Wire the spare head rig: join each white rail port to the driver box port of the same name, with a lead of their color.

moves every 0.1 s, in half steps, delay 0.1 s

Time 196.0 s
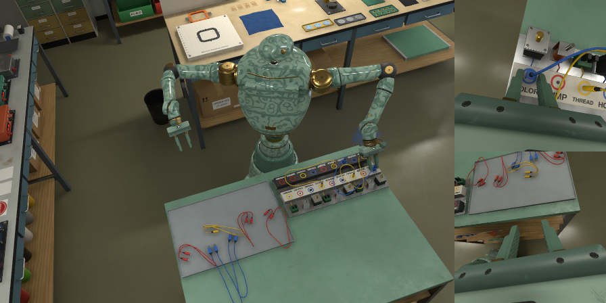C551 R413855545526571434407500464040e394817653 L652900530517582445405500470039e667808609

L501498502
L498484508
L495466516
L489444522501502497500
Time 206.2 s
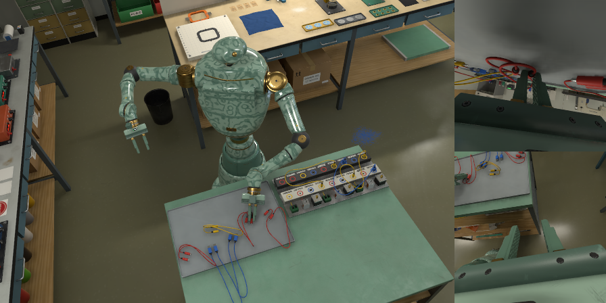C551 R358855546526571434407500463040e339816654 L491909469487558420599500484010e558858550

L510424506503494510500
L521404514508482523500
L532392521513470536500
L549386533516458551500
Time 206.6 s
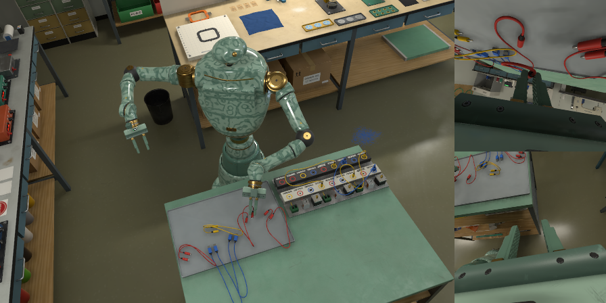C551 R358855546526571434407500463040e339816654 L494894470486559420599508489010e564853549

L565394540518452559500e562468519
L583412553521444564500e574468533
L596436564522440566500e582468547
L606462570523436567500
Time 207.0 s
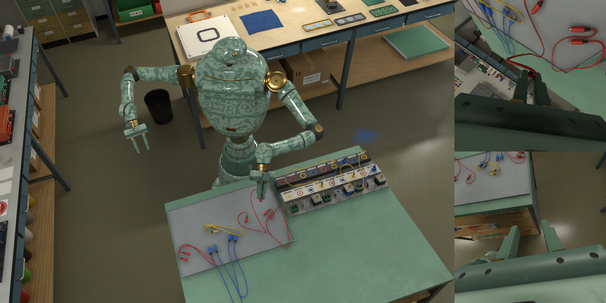C551 R358855546526571434407500463040e339816654 L506873479488563423586546524010e577847554

L606484570524434569500
L609496571524430569500
L606500570523430567500
L604502571522428566500
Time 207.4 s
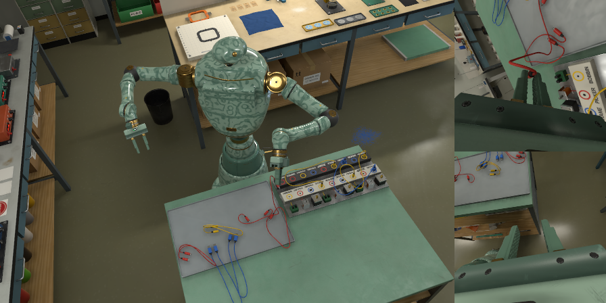C551 R359855546526571434407500463040e339816654 L528868493490569428535570562010e595838569

L604504571522426566500
L604504571521426564500
L608504574520424562500e524348603
L610504577521424559500e505364606
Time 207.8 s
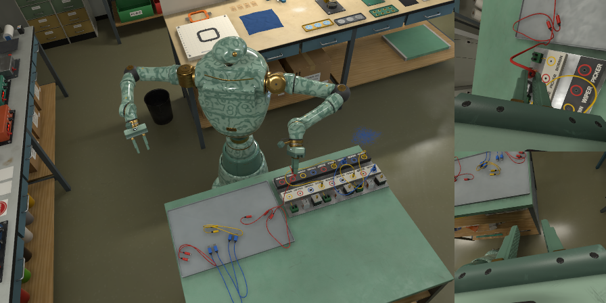C551 R359855546526571434407500463040e339816654 L549868508493574433467562571010e609814589

L612508578520424558500e492390607
L614518577518426554500e485420599
L610534573515430549500
L593558563511438542500
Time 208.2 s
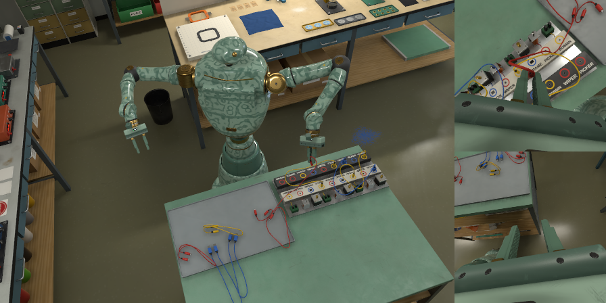C551 R358855546526571434407500463040e339816654 L572870524495579439415528544010e608791610

L575580551509448534500
L550584534508464523500
L530576522508478514500
L513556511
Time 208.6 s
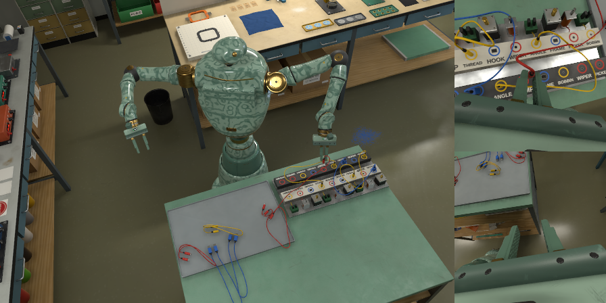C551 R359855546526571434407500463040e339816654 L588885535496582442401502510010e609793619

L505540504
L501520502
hold
L500500500
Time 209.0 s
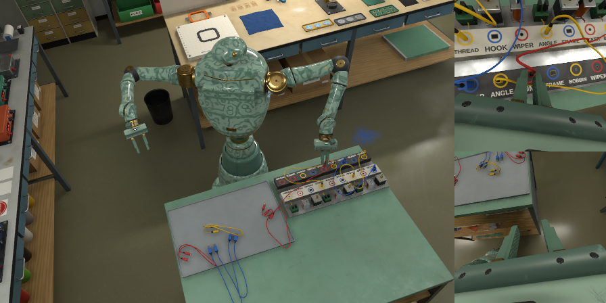C551 R358855546526571434407500463040e339816654 L589894536496583444400500506010e610800617

hold
L500500500
L500510500498500501500
L499520503
L499520503
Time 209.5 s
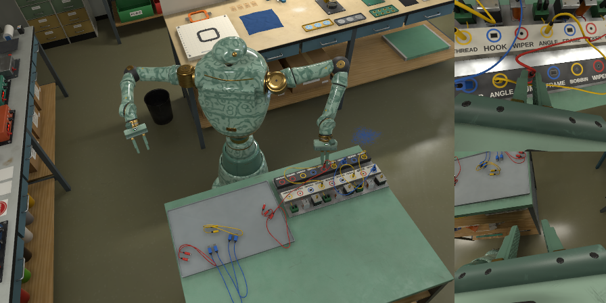C551 R358855546526571434407500463040e339816654 L589895536496582443400500506010e610800617

L501514502
L500510500
L500508500
hold
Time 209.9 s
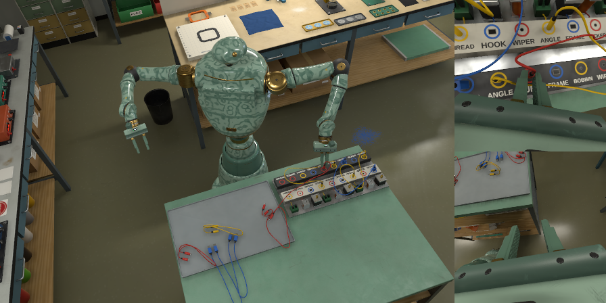C551 R358855546526571434407500463040e339816654 L589898536496582443400500506010e611803617

L501506502
hold
hold
L500508500
L500510500504500500500
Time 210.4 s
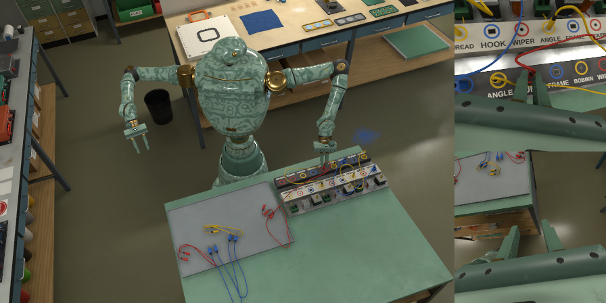C551 R358855546526571434407500463040e339816654 L589898536496582443400500506010e611804617

L500516500
L500522500504500500500
L500524500504500500500
L500526500507500501500
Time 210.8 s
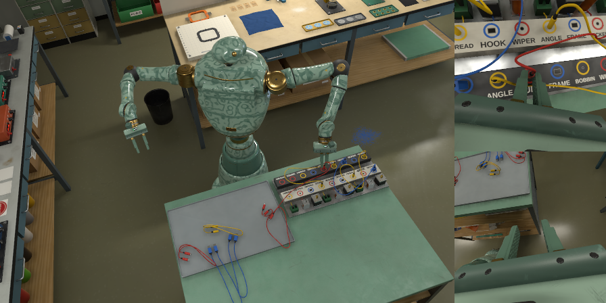C551 R358855546526571434407500463040e339816654 L589899536497582443400500506010e611804616

L500522500
hold
hold
L501510502503500501500
L501504502501500502500
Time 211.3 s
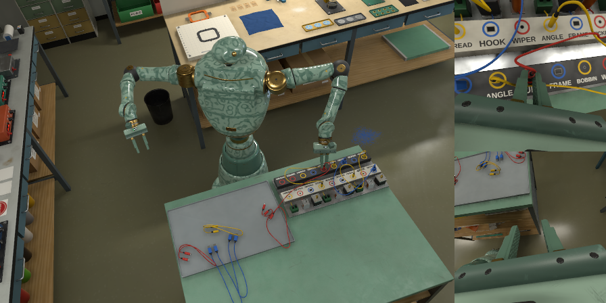C551 R358855546526571434407500463040e339816654 L589900536497583444400500506010e611805615

L499500503
L498496501500500500500
hold
hold
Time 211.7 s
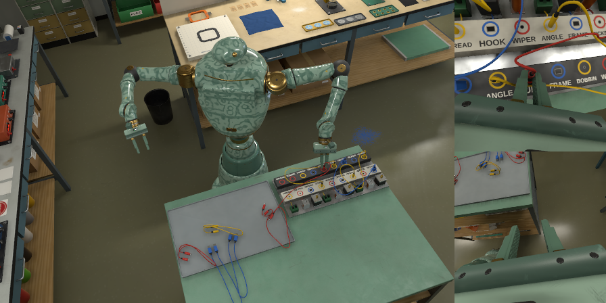C551 R359855546526571434407500463040e339816654 L589900536497583444400500506010e611805616

L500498500498500501530
hold
L500500500
L501498502
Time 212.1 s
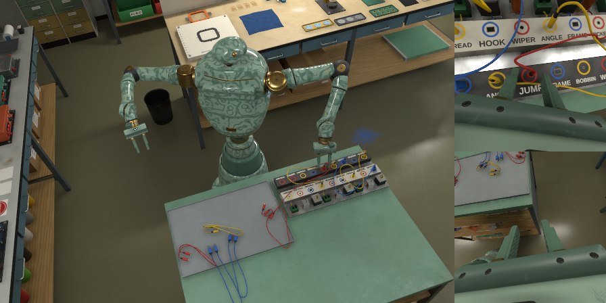C551 R358855546526571434407500463040e339816654 L589900536496582443400500506040e611805616

L502484508
L501466518
L496446522501498502500
L491430521502496504500e484442534
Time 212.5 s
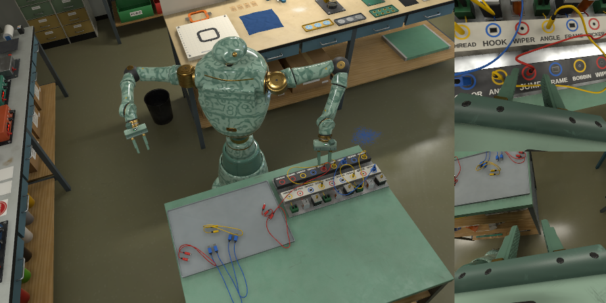C551 R359855546526571434407500463040e339816654 L589896539496582443400500506040e611802618

L474418507502490512500e479434520
L453416489505484522500e478432496
L433424473509478529500e483448477
L419436459509474534500
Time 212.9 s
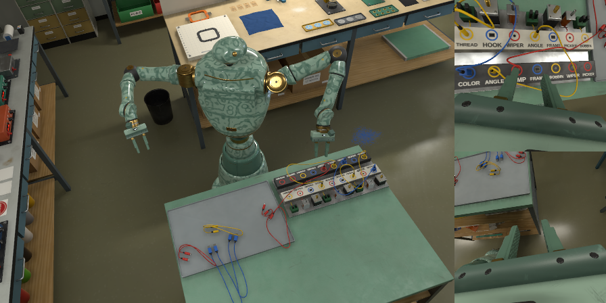C551 R359855546526571434407500463040e339816654 L582879539492583445401489497040e607788622

L410452451511472537500
L405466449514470538500
L401480447515468540500
L398490446518466542500
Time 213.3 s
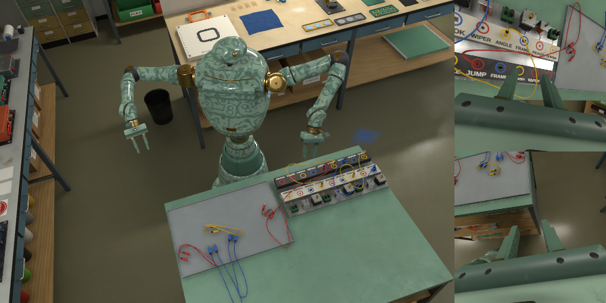C551 R359855546526571434407500463040e339816654 L563869529481584450410465474040e607788613

L398496446521464543500
L401496447523462542500
L399498448525462541500
L396498447526462540500
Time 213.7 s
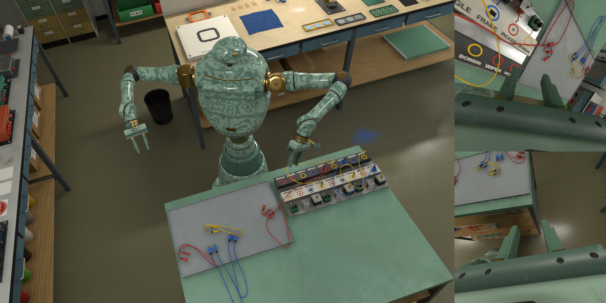C551 R359855546526571434407500463040e339816654 L542868517468584456435447446040e610806595

L398498446528462539500
L398496446530462538500e443602410
L396496447533464539500
L397496449533466537500
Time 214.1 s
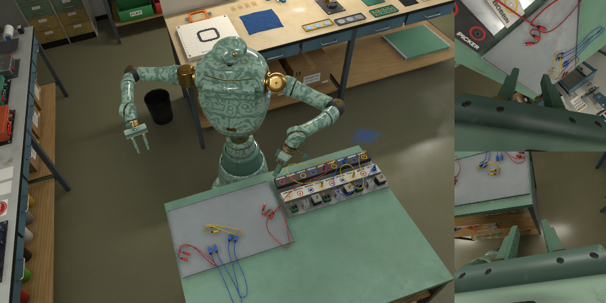C551 R359855546526571434407500463040e339816654 L521868506455581464469447421040e601831575

L399498448534466534500
L399498448533468532500
L399498448534470529500
L399498448532472526500
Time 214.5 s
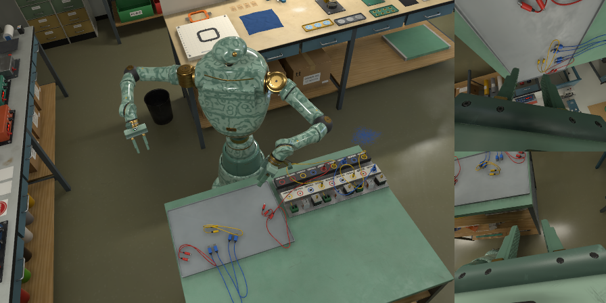C551 R358855546526571434407500463040e339816654 L500868494443577472500466406040e585843559

L401498447530474522500
L406498448529476521500
L416498454525480516500
L431498460518486513500
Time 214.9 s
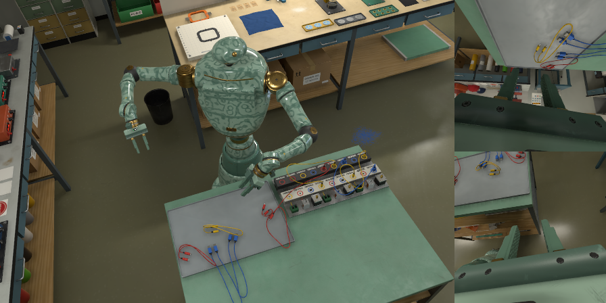C551 R358855546526571434407500463040e339816654 L479867484435573479521490403040e566846547

L447498469512490509500
L465498478506492506500
L484500488
L497500495500498500500
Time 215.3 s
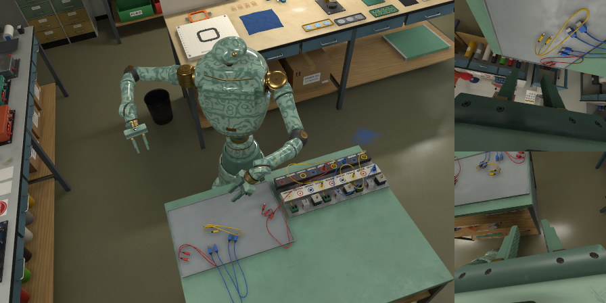C551 R358855546526571434407500463040e339816654 L469867478432571481527500404040e553845542

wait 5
L501500502
hold
hold
hold
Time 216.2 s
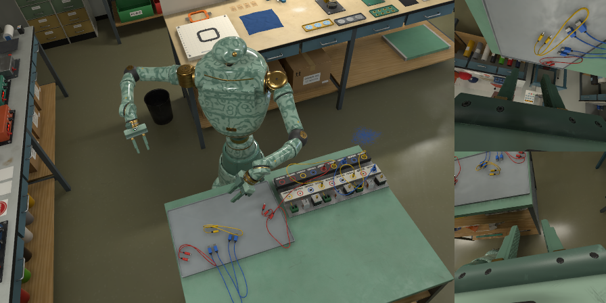C551 R358855546526571434407500463040e339816654 L469867478432571480528500404040e552845542

B500499503
B501494513
B503488528
B506482543
B508476555
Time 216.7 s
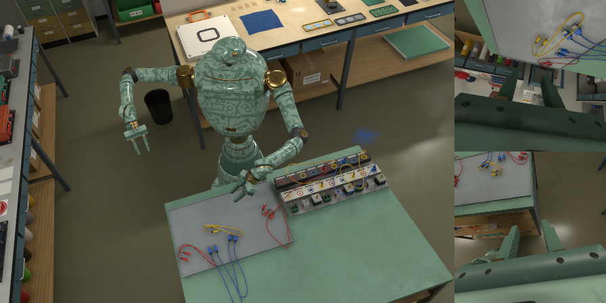C551 R360855542528571435408500460040e336816649 L473867478433571478531500405040e554845545

B509472565
L500500500 B510470571
B510468575
B511467576
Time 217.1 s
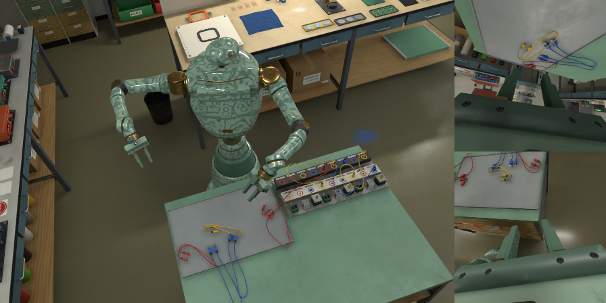C551 R367855521540571441417500444040e325816622 L490867478438571466548500412040e558845558

B510469573
B510471568
B508475558
B506480547
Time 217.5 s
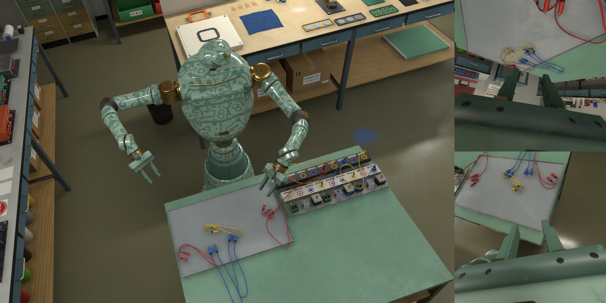C551 R381855498551571451431500428040e319816588 L510868482446571454565500424040e559845575

B504486533
B502492518
hold
hold
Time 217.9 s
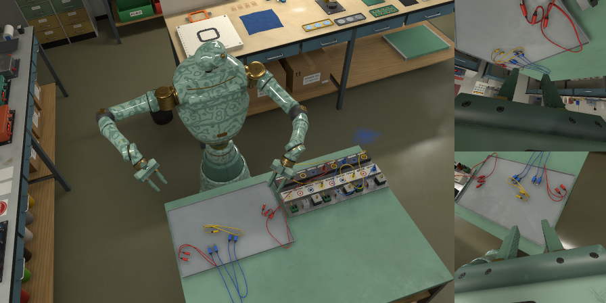C551 R389855488556571457439500421040e318816571 L519868486451571449573500431040e559845583

hold
hold
hold
L486500494502500499500e502480492
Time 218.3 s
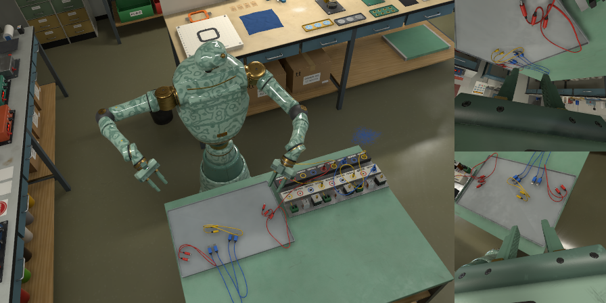C551 R389855488556571457439500421040e318816571 L519868486452571449573500431040e558845583

L473506487e500466484
L468526483504500495500e488478477
L471552484507500492500
L479580491509500491500
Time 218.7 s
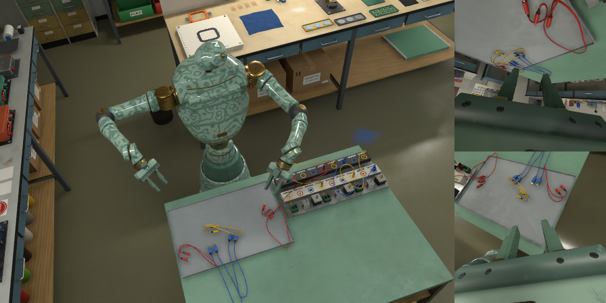C551 R389855488556571457439500421040e318816571 L514871483453573451573500431040e558841580

L488594495510502490500
L496592500509502491500
L498576501507500492500
L499558503
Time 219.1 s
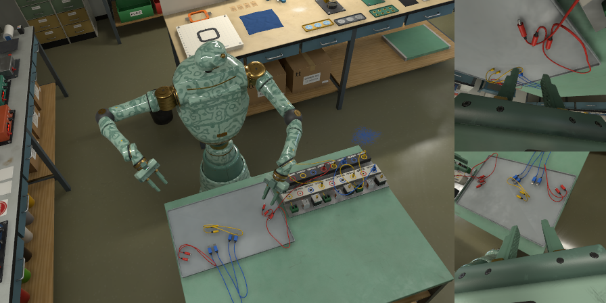C551 R389855488556571457439500421040e318816571 L512890482458579456572500430040e551846577

L500538500503500496500
L500520500
hold
hold
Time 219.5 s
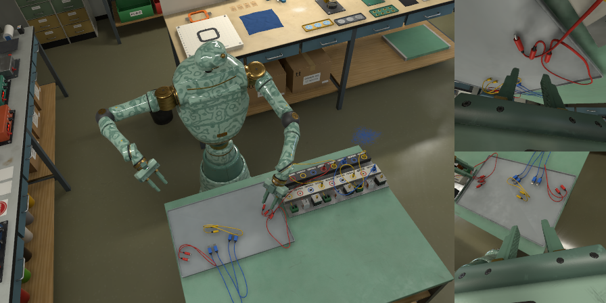C551 R389855488556571457439500421040e318816571 L512897482459581458572500430040e547848576

hold
hold
hold
L500496500
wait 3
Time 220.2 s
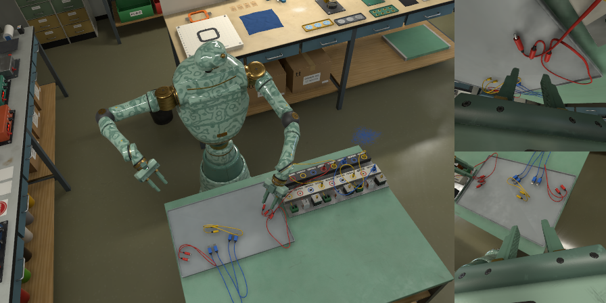C551 R389855488556571457439500421040e318816571 L512897482459581458572500431040e548848576

L497510499500500500475
L497522499
L495534498
L495538496
L495536496
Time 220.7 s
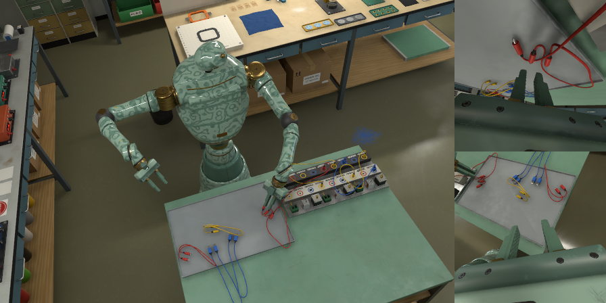C551 R389855488556571457439500421040e318816571 L511901481459581458572500431015e546850576

L496526497
L497514499
hold
hold
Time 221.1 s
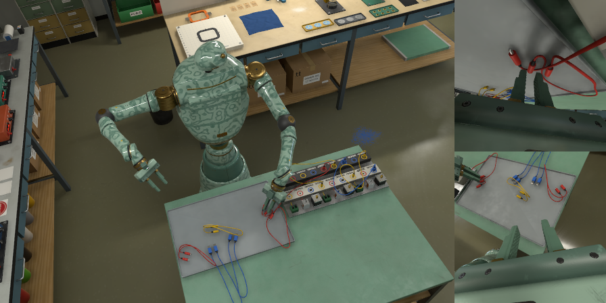C551 R389855488556571457439500421040e318816571 L510907480459581458572500430015e542852575

hold
L501506502
L501512502501500502500
L501514502
L500512500
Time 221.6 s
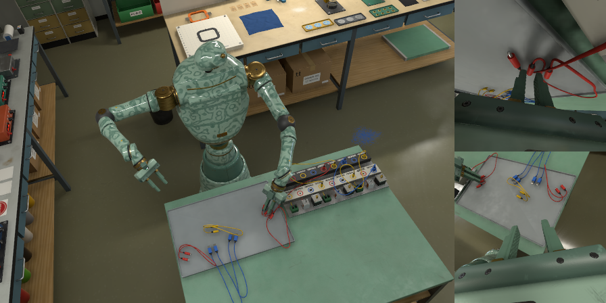C551 R389855488556571457439500421040e318816571 L511908480459581458572500431015e542853575

hold
hold
hold
L501502502
L501504502
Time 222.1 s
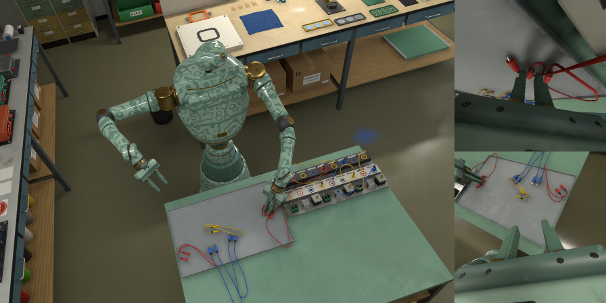C551 R389855488556571457439500421040e318816571 L510910480459581458572501430015e541853575

L500504500
hold
hold
hold
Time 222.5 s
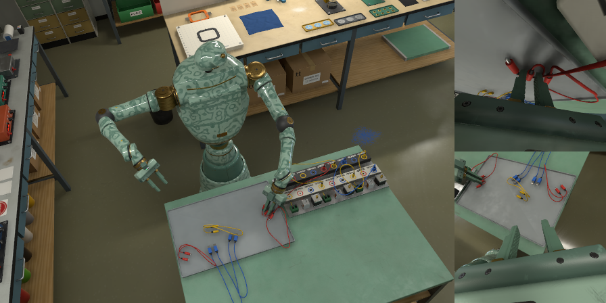C551 R389855488556571457439500421040e318816571 L510911480459581458572501431015e540853574

L501502502
L501504502
hold
hold
hold
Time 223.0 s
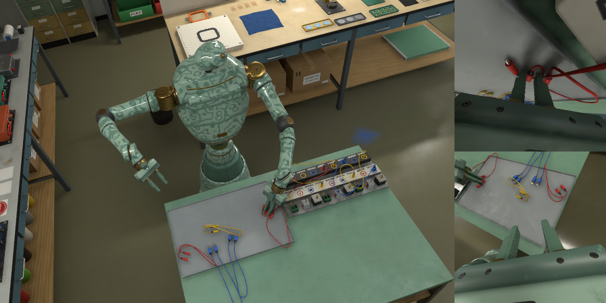C551 R389855488556571457439500421040e318816571 L511911480459581458572501431015e540853575

hold
L498504501
L498506501
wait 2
L498502501502500499485
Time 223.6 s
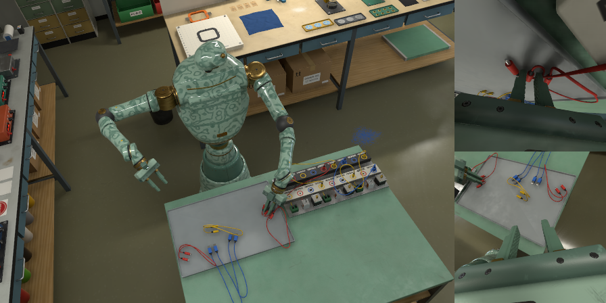C551 R389855488556571457439500421040e318816571 L511911480459581458572500431015e540854575

L498500501
L498498501
hold
hold
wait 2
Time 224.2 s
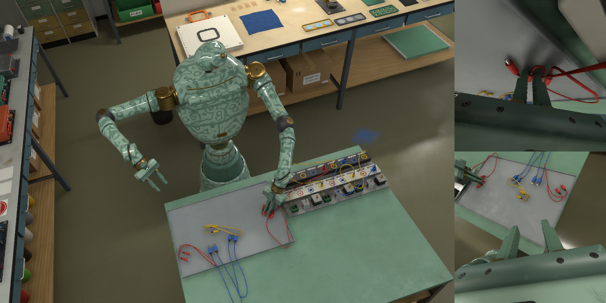C551 R389855488556571457439500421040e318816571 L510911480459581458572500431010e540853574

L500482500
L501462502
L506440503497502499500
L513422507495504496500
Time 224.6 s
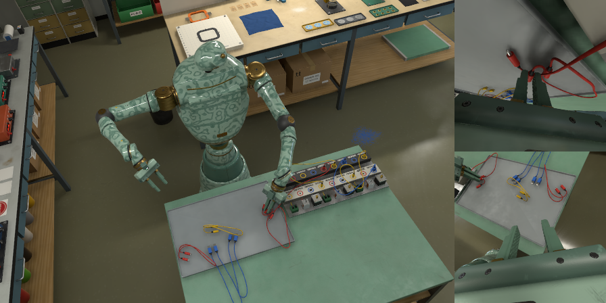C551 R389855488556571457439500421040e318816571 L511906481459581458572500431010e542852575

L530402509490510485500
L547390516484516475500
L569390522480522467500e567444527
L586398529479528461500
